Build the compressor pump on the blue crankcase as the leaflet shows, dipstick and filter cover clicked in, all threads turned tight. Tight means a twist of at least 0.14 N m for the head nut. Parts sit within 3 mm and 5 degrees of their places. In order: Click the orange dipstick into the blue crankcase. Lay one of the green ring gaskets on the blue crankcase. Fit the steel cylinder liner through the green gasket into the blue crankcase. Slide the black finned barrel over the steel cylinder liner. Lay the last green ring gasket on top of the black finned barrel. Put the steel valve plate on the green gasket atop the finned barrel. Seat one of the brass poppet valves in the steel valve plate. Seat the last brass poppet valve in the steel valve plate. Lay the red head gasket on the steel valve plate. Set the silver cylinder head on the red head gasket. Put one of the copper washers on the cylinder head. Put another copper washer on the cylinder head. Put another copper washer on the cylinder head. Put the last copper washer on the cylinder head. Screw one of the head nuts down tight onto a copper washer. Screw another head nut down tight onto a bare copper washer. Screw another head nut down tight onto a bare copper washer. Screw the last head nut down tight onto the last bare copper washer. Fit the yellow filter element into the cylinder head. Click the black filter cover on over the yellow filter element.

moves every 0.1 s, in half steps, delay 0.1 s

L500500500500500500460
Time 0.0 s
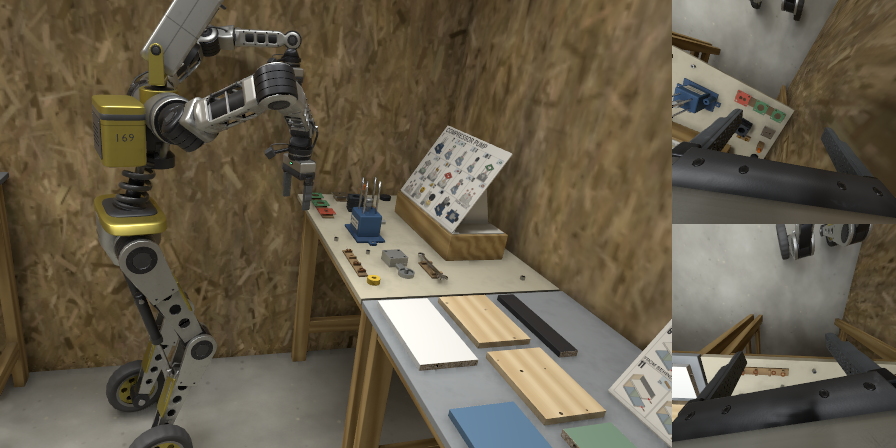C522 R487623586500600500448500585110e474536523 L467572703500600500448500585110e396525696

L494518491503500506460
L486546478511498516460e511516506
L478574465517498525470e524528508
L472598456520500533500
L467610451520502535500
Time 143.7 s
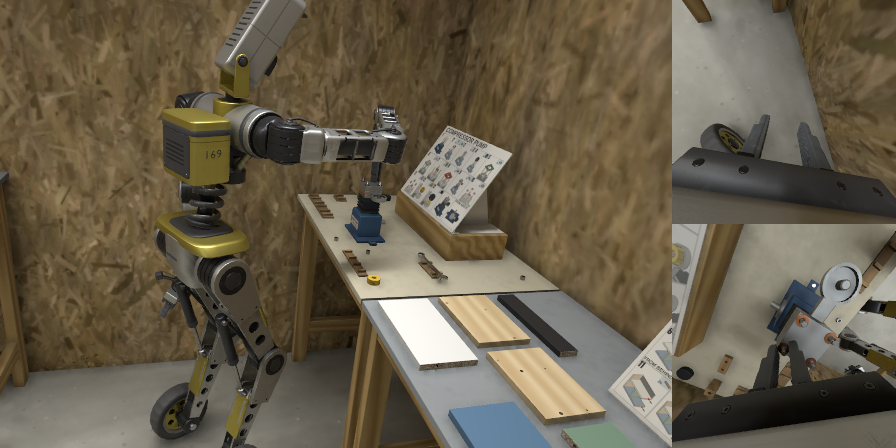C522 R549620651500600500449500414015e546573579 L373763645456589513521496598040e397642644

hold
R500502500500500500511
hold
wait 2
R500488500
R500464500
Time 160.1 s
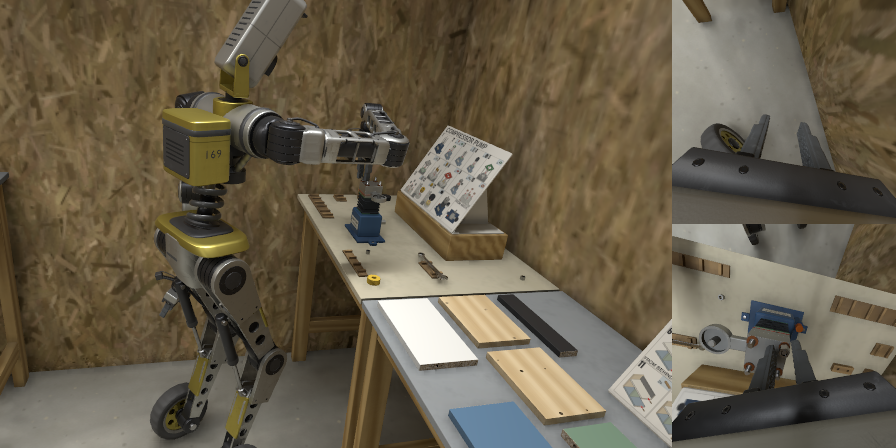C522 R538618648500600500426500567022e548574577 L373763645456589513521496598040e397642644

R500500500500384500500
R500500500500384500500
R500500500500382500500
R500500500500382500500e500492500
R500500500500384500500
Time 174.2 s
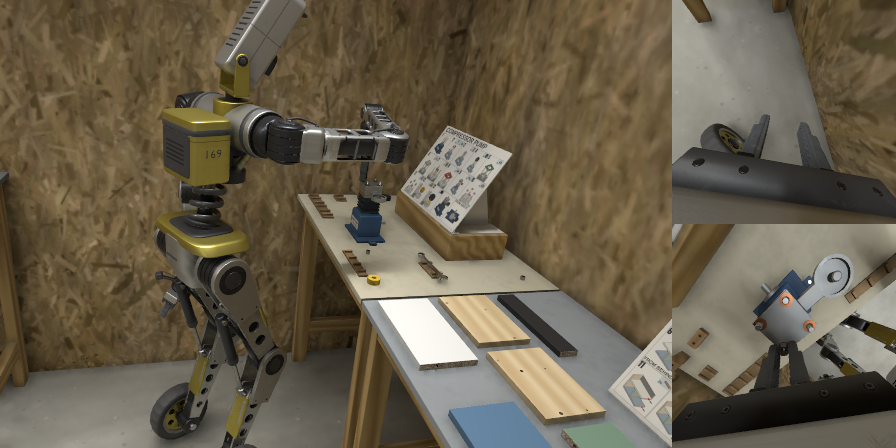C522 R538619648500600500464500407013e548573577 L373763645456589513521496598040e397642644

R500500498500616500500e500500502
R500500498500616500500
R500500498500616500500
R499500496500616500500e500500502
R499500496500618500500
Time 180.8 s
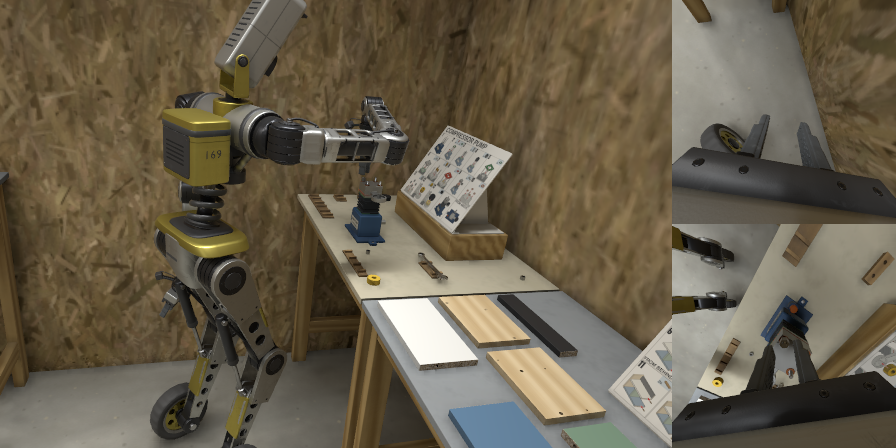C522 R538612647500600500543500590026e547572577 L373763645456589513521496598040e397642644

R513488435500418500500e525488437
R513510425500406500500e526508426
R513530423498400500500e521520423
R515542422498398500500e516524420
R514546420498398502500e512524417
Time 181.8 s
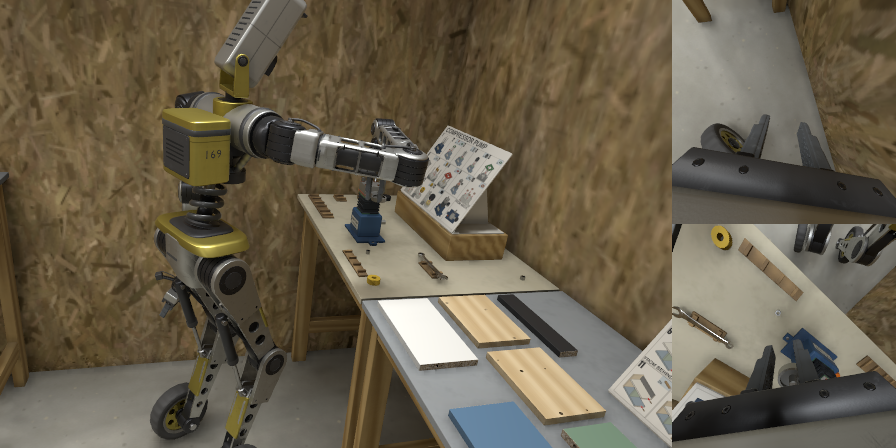C522 R545626608501600500405500531026e554577537 L373763644456589513521496598040e397642644

R503616485500482500500
R501602496500496500500
R500574500500498500500
R500544500
R500518500
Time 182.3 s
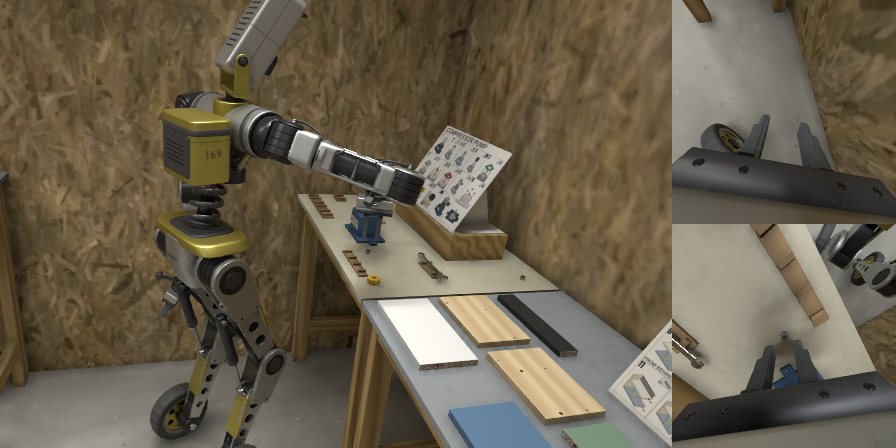C522 R546653604500600500401500511026e552587533 L373763645456589513521496598040e397642644

hold
hold
hold
hold
R500522502
R498544502
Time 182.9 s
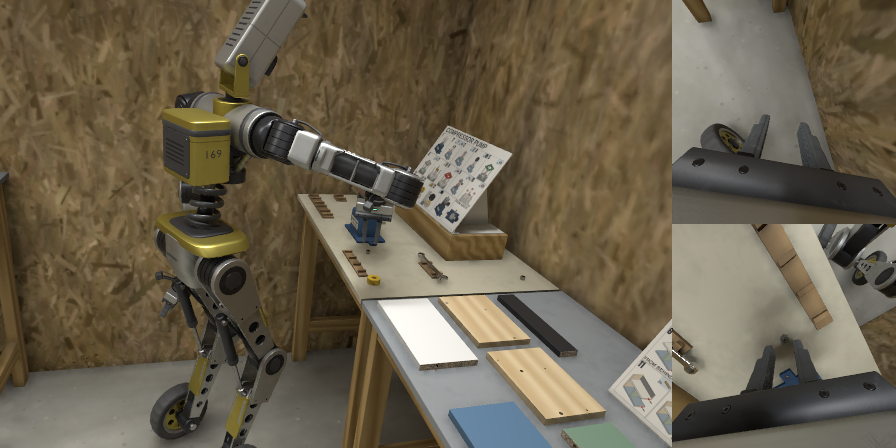C522 R546656604500600500401500511026e552588533 L373763645456589513521496598040e397642644

R498546500498498500500
R500532500
R500516500
R500504500
hold
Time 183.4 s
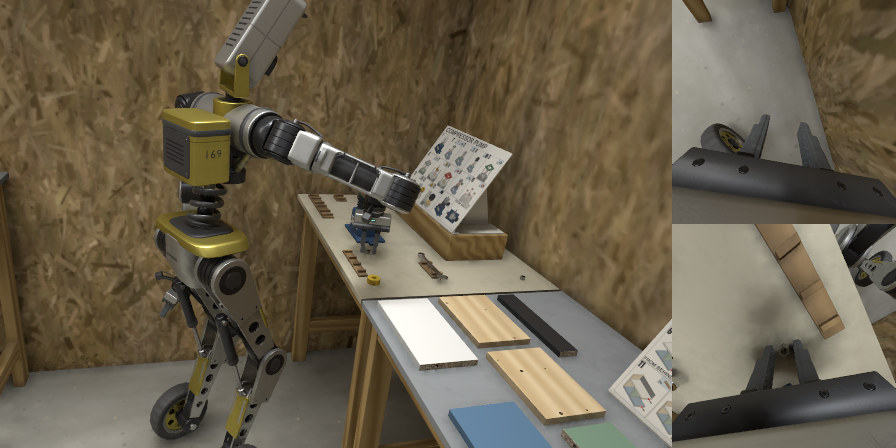C522 R546665604500600499401500510026e551592535 L373763645456589513521496598040e397642644

R500500500
R500500500502500500474
hold
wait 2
R500496500
R500476500498500500500
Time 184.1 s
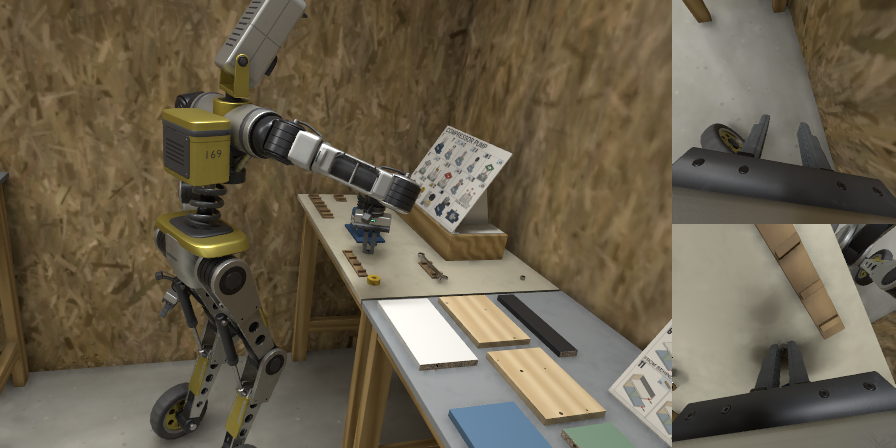C522 R546665604500600500401500510012e551592534 L373763645456589513521496598040e397642644

R498454498500496500500
R486456488502476500500
R471468477506450501500
R455476465511426502500
R444478461511408504500
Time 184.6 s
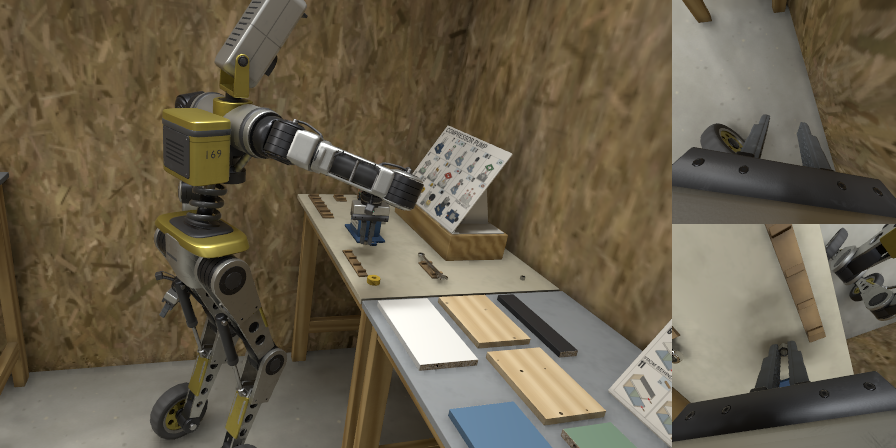C522 R541655601500600504401500483012e551588530 L373763645456589513521496598040e397642644

R450470472509400505500
R466454490505398505500
R482436511501398504500e511474516
R495424527498398500500e518470542
R509412541499396496500
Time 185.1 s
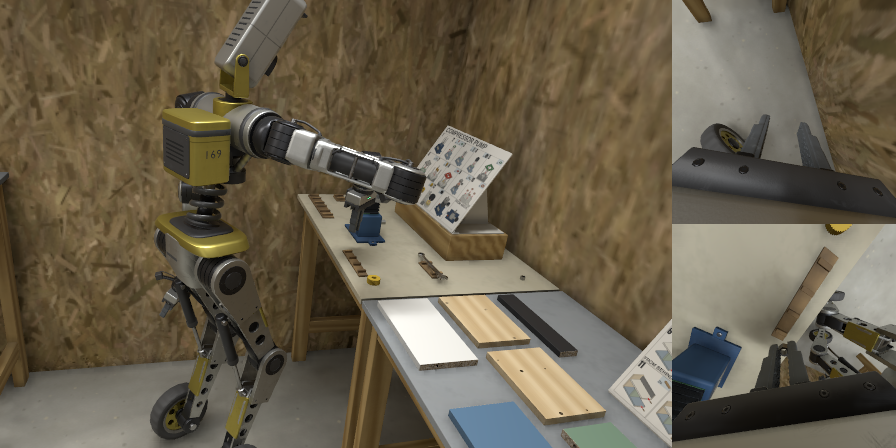C522 R531642598491599505457500410012e551583524 L373763644456589513521496598040e397642644

R519404551499396494500
R523402563501398494500
R527406570503400493500
R527420574503398493500
R524438579505398493500e496466580
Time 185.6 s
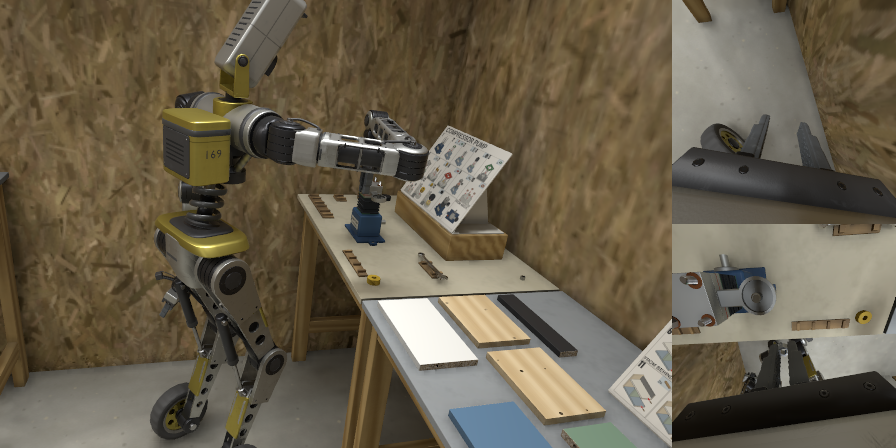C522 R537616614496600498552501414012e555574543 L373763645456589513521496598040e397642644

R517466584505400495500e491474577
R513492583504404497500
R508514570504424497500
R503526550504450499500
R500520524502474500500
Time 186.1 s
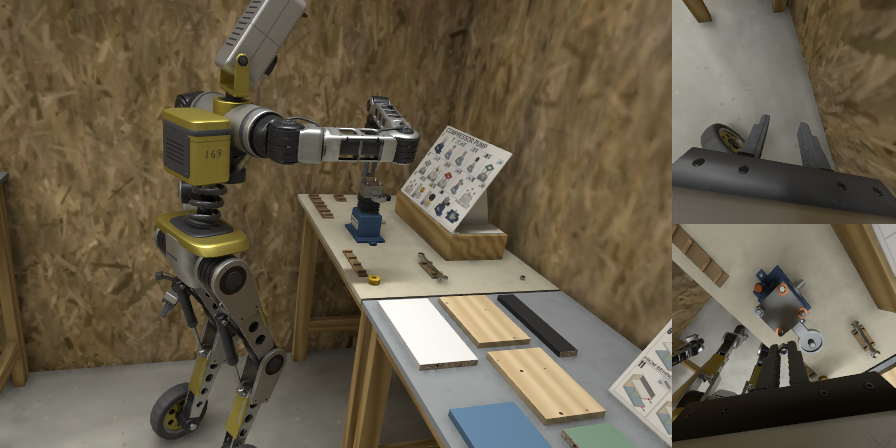C522 R541611635500600499598500481012e552569564 L373763644456589513521496598040e397642644

hold
R500502500
hold
hold
R500506500
R502510500
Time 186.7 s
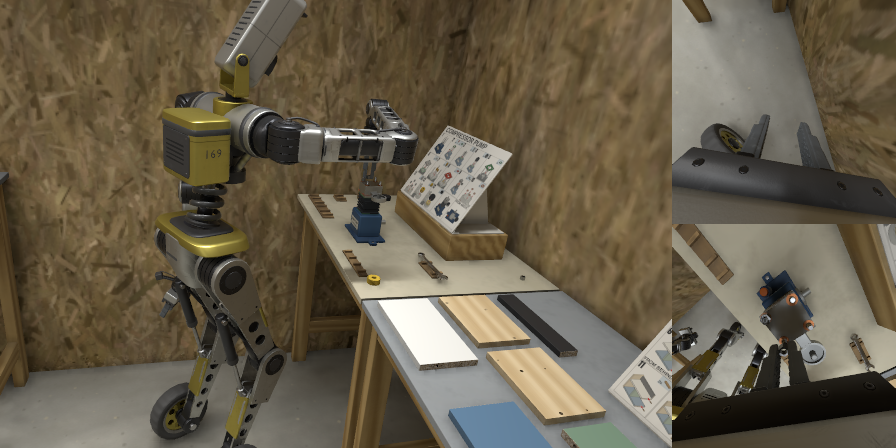C522 R541613637500600500599500488012e552570567 L373763644456589513521496598040e397642644

R502512500
R500512502
R500514500
R500514500500508500500
R500508500500548500500
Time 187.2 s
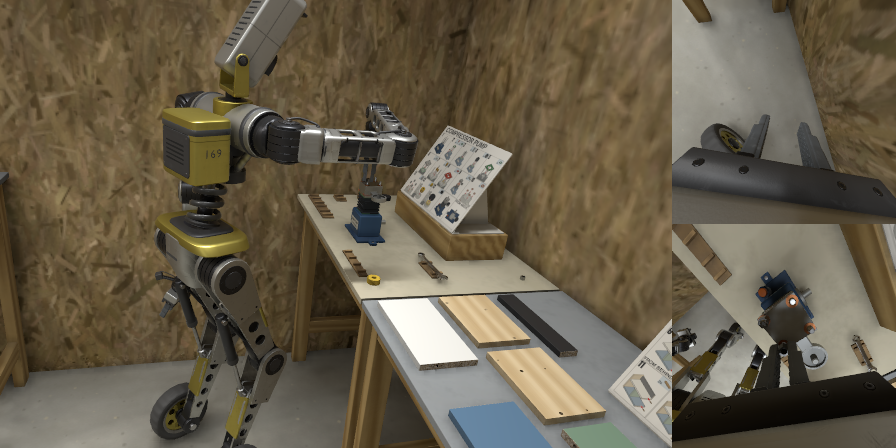C522 R541617637500600500599500488012e552572566 L373763645456589513521496598040e397642644

R500502500500590500500
R500502500500610500500e502498498
R502502500500614500500
R502502500500614500500
R502502498500614500500
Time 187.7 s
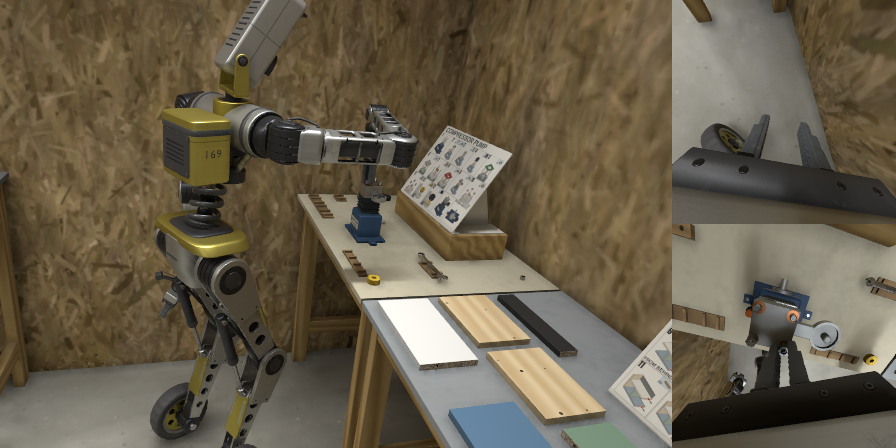C522 R541617637500600500561500420012e552572566 L373763644456589513521496598040e397642644

R502502498500614500500e502496498
R500502498500614500500
R500502498500614500500
R500502498500614500500
R500502498498614500500
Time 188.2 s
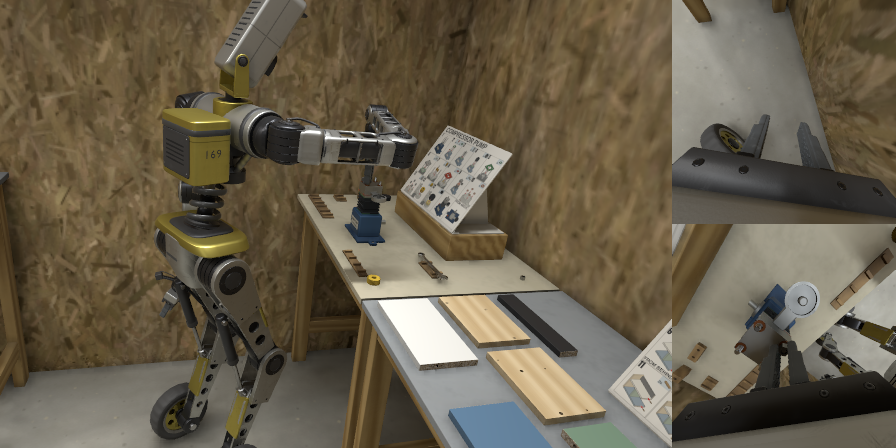C522 R541617637500600501457501410012e552573566 L373763645456589513521496598040e397642644

R499502496498614500500e500500500
R499502496500614500500
R499502496498614500500
R498502498498614500500
R498502498500614500500e500500500
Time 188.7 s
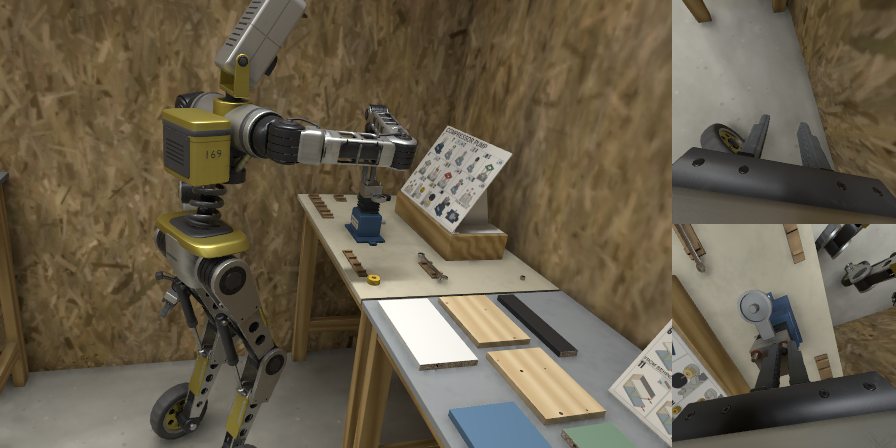C522 R541618637500600500400500497012e552574566 L373763645456589513521496598040e397642644

R498502498500614502500
R498502498500614502500
R498502498500612500500
R498502498500612502500e500500500
R498502498500614502500
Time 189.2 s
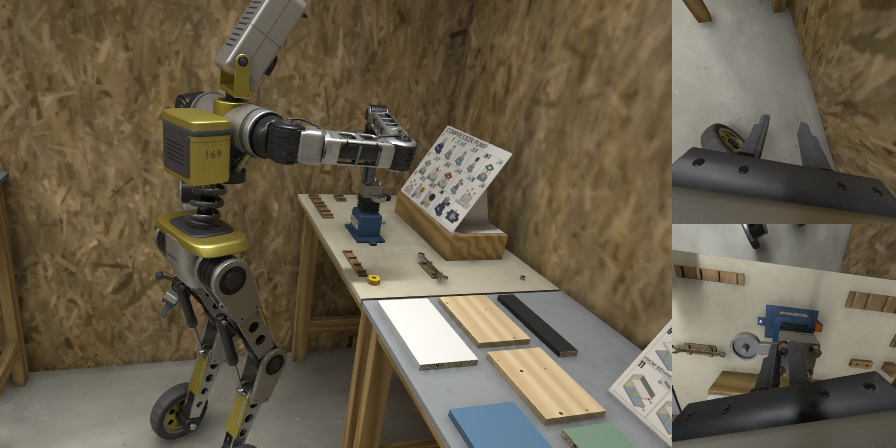C522 R541618637501600500451500587012e551575567 L373763644456589513521496598040e397642644

R498502500500614500500
R498502500500614502500
R498502500500614502500e500498502
R498502500500614500500
R498502500500606500500
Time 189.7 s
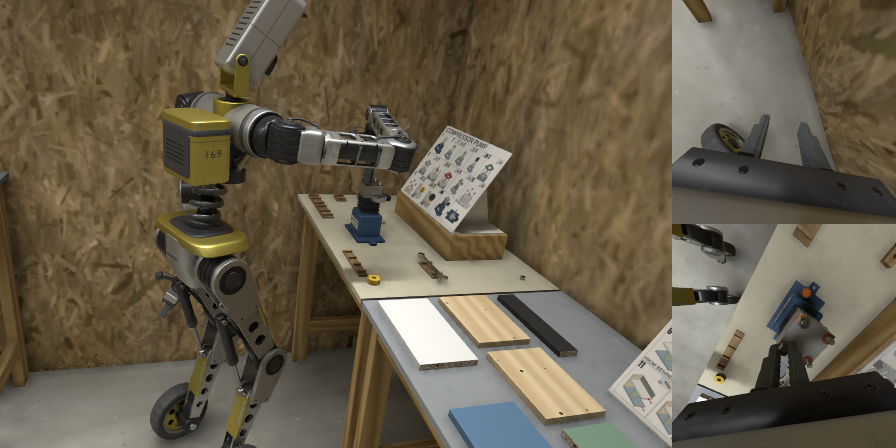C522 R541618637500600500555500583012e551575567 L373763644456589513521496598040e397642644

R498502500500566500500
hold
hold
hold
R500500500500450500510
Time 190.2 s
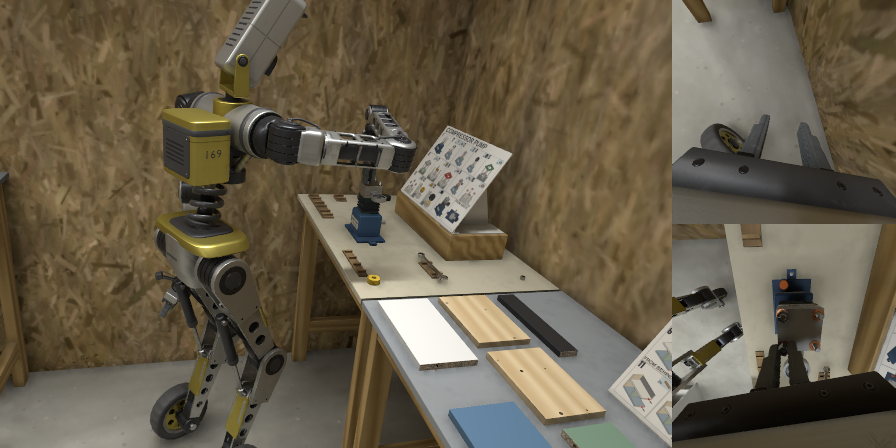C522 R541618637500600500589500546012e551575567 L373763645456589513521496598040e397642644

R500500500500400500500
R500500500500384500500
R500500500500384500500e502492498
R500500500500384500500
R500498500500382500500
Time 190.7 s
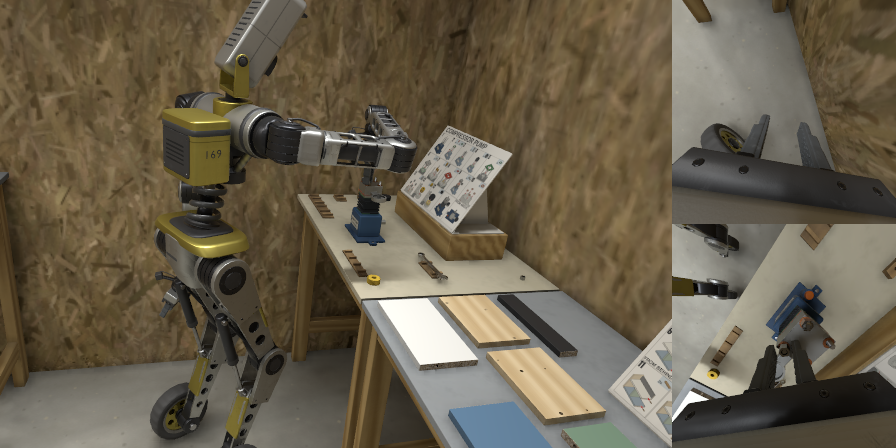C522 R541618637500600500527500596022e551575567 L373763644456589513521496598040e397642644

R500498500500382500500
R500500500500384500500e500494500
R500500500498384500500
R500500500500384500500
R500500500500382500500
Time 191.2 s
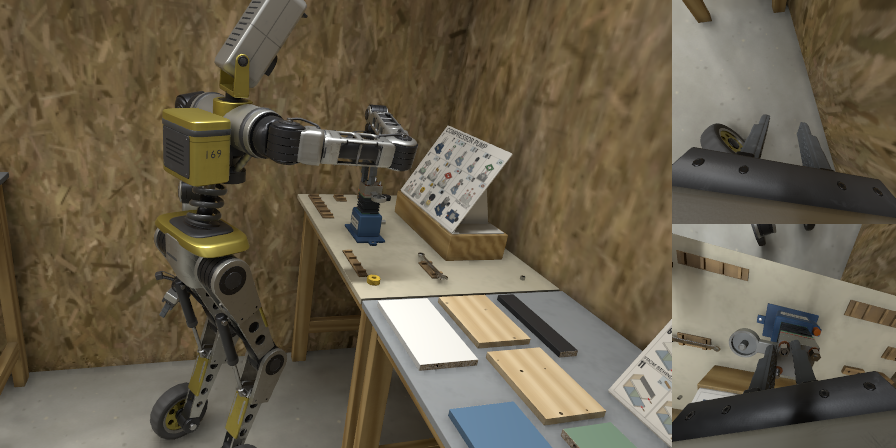C522 R541618637500600500425500566022e552574567 L373763644456589513521496598040e397642644

R500500500500382500500e501494496
R500500500500384500500
R500500500500384500500
R500500500500384500500
R500500500500384500500e500494500
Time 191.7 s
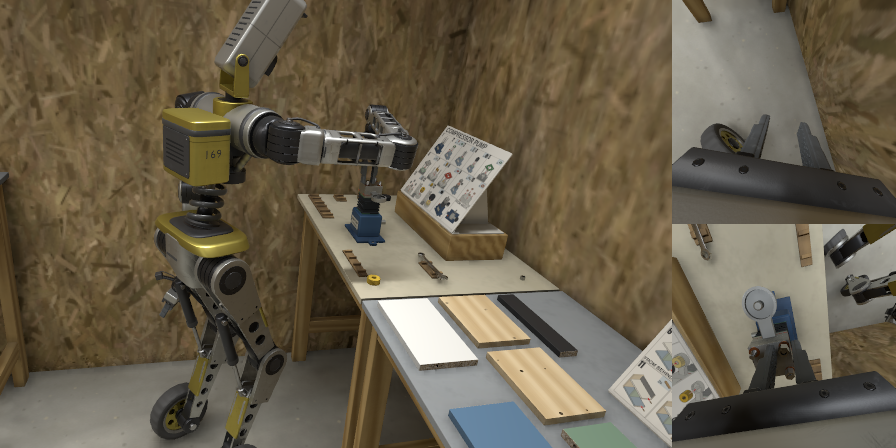C522 R541618637500600500408500461022e552574566 L373763645456589513521496598040e397642644

R500500500500382500500
R500500500500382500500
R500500500500384500500
R500500500500384500500
R500500500500384500500e502494498
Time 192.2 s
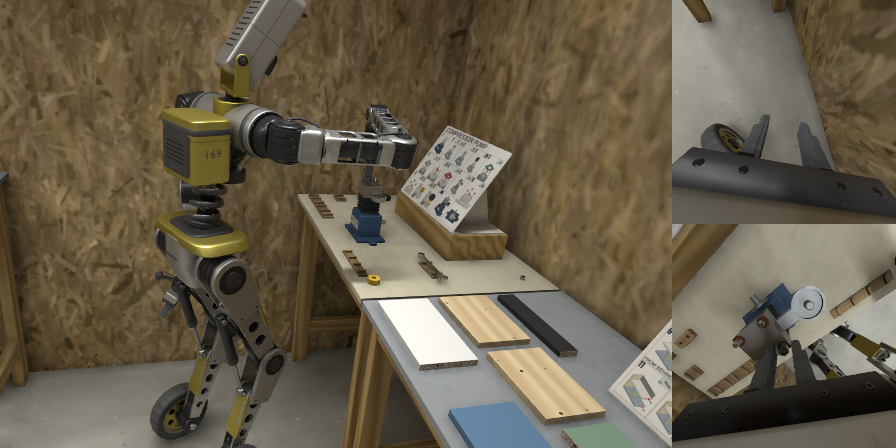C522 R541618637499600500495500400022e552573566 L373763644456589513521496598040e397642644

R500502500502384500500
R500500500502384500500
R500500500500390500500
R500500500500432500500
R500500500500478500500
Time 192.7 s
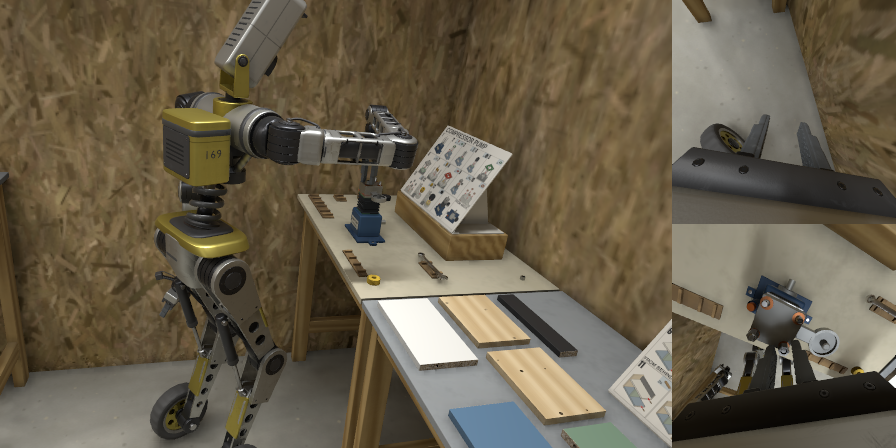C522 R541618637500600500586500450022e552573566 L373763645456589513521496598040e397642644

hold
hold
R500500500500550500478e500494500
R500500500500600500500
R500500500500616500500
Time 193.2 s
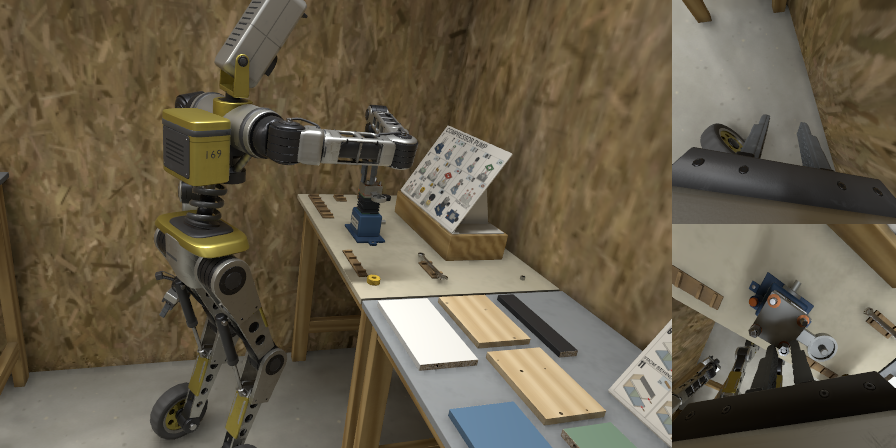C522 R541618637500600500584500445013e552573566 L373763645456589513521496598040e397642644

R500500500500616500500
R500500500500616500500e500496500
R500500500500616500500
R502500500500618500500
R502498498500618500500
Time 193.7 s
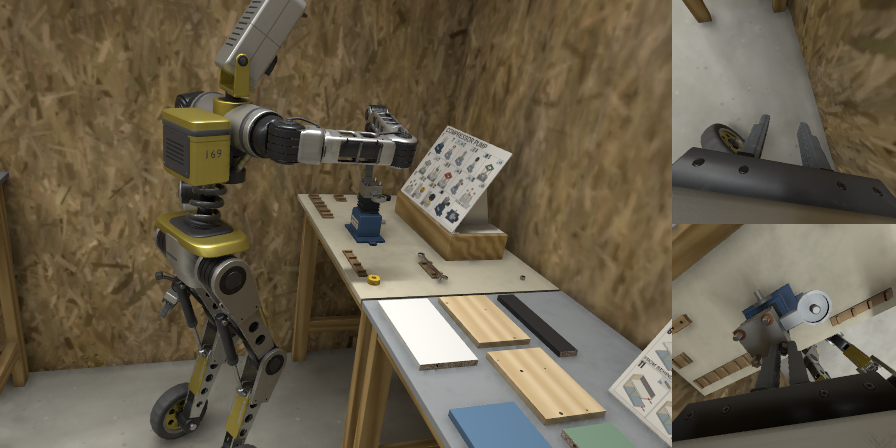C522 R541618637500600500488500401012e552573566 L373763644456589513521496598040e397642644

R502498498500616500500
R500498498498616500500e500496500
R500498498498618500500
R500500498500618500500
R500498498500616500500
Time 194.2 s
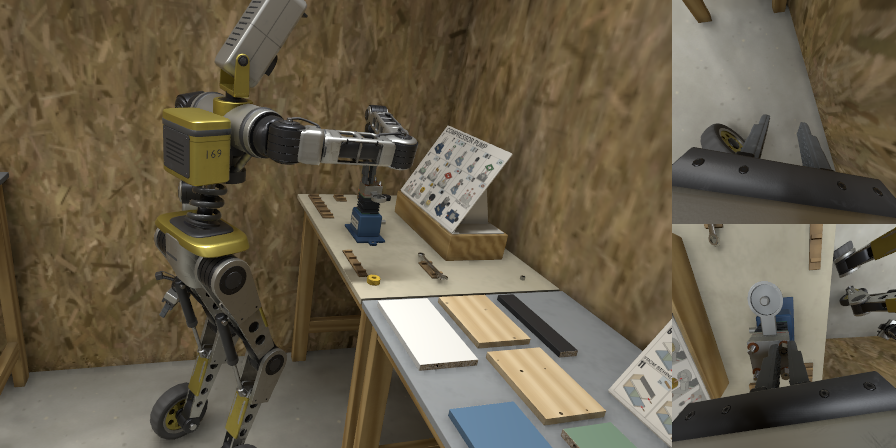C522 R541618637500600500405500468012e552573566 L373763645456589513521496598040e397642644

R499500496498616500500e500498502
R499500496500616500500
R499500496500616500500
R497500496498616502500
R498500498500618502500e500500500
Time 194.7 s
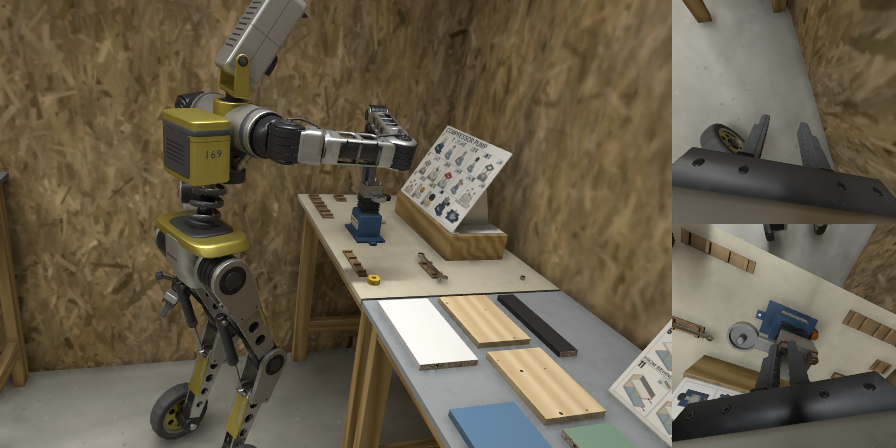C522 R541618637501600500430500571012e552574566 L373763645456589513521496598040e397642644

R498500498500618500500
R498500498500616500500
R498500498500616502500
R498500498500616500500e500500500
R498500498500616500500
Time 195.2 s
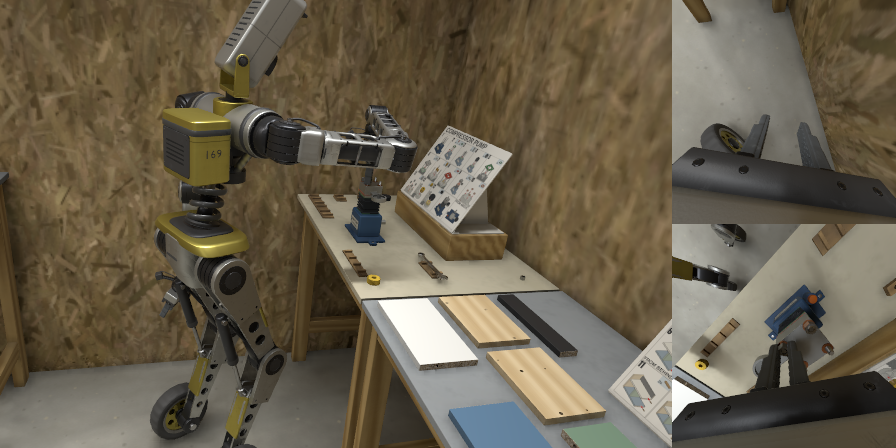C522 R541618637500600500534500594012e551575567 L373763645456589513521496598040e397642644

R498500500500608500500
R498500500500566500500
R498498500500524500500
hold
hold
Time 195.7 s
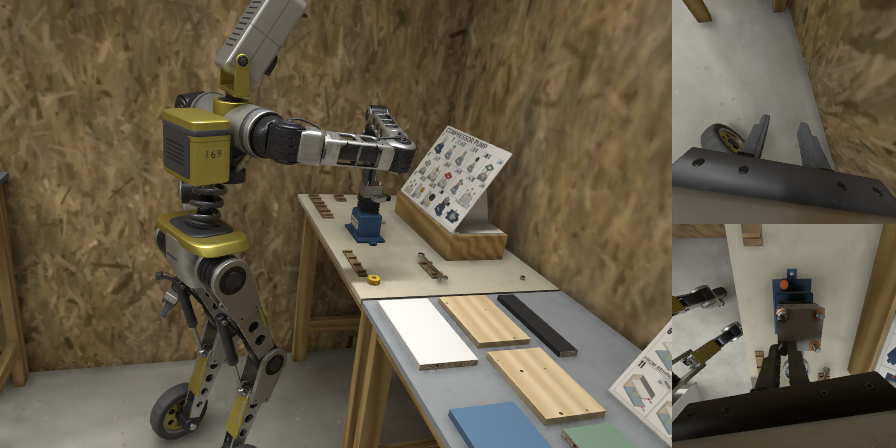C522 R541618637500600500589500546012e551576567 L373763644456589513521496598040e397642644

R498498500500450500510
R498498500500400500500e502492498
R498500500500384500500
R502500500500384500500
R502500500500384500500
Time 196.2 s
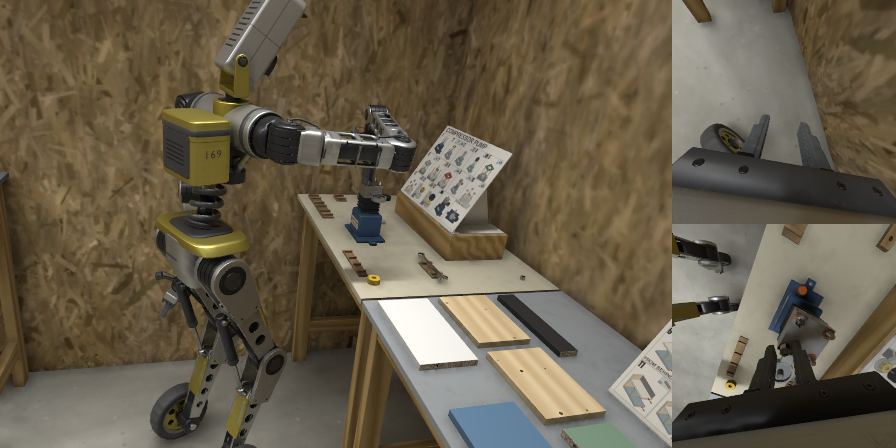C522 R541618637500600500548500588022e551575567 L373763645456589513521496598040e397642645

R502500500500384500500e501494496
R500500500500384500500
R500500500500382500500
R500500500500382500500
R500500500500384500500e500494500
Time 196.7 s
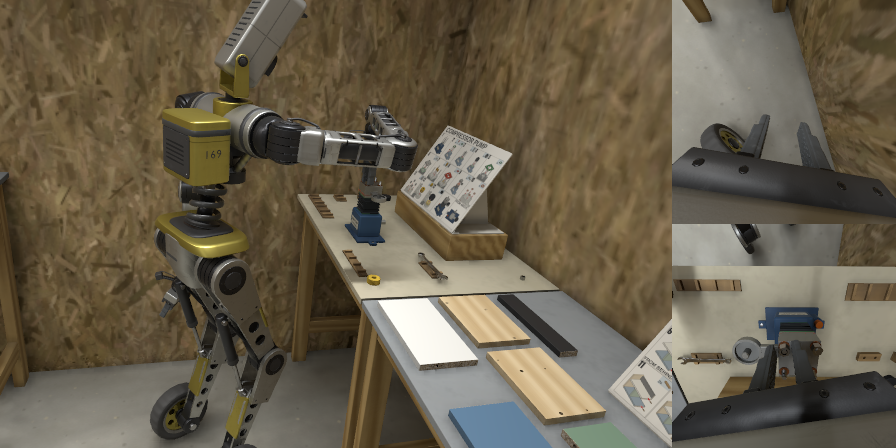C522 R541618637500600500442500581022e552575566 L373763645456589513521496598040e397642644

R500500500498384500500
R500500500500384500500
R498500500500384500500
R500500500500382500500e500494502
R500500500500382500500
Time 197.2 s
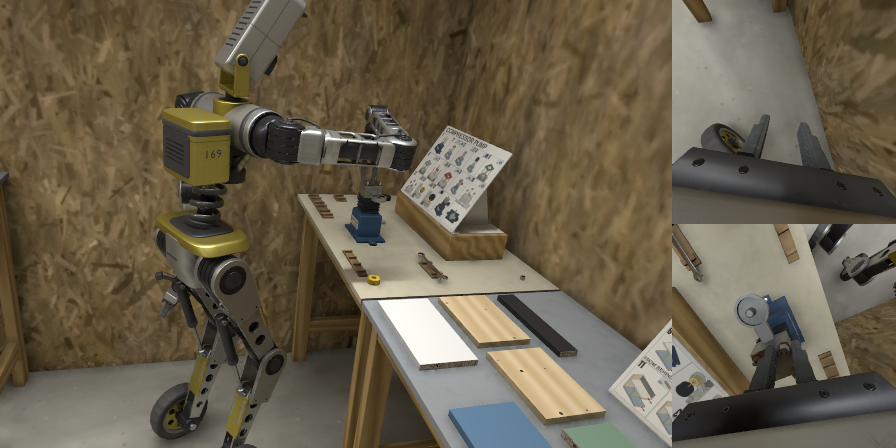C522 R541618637500600500401500484022e552574566 L373763644456589513521496598040e397642644

R502500500500384500500
R500500500500384500500
R500500500500384500500e500494500
R500500500500384500500
R500500500500384500500
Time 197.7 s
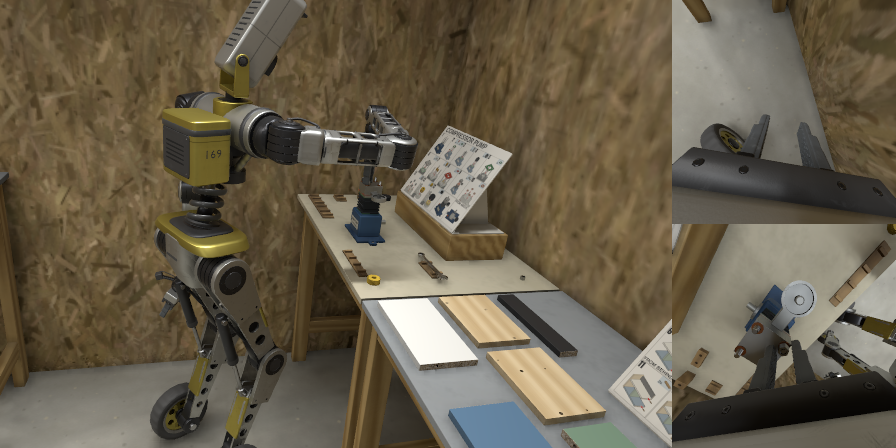C522 R541618637500600500472500404022e552573566 L373763645456589513521496598040e397642644

R500500500502382500500
R500500500502382500500e502494498
R500500500500384500500
R500500500500392500500
R500500500500432500500
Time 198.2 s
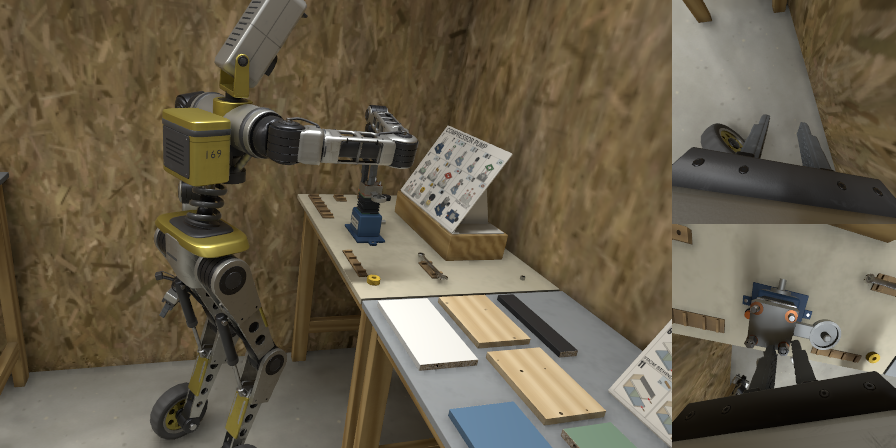C522 R541618637500600500574500433022e552572566 L373763644456589513521496598040e397642644

R500500500
hold
R500500500500500500500
hold
hold
R500500500500550500478
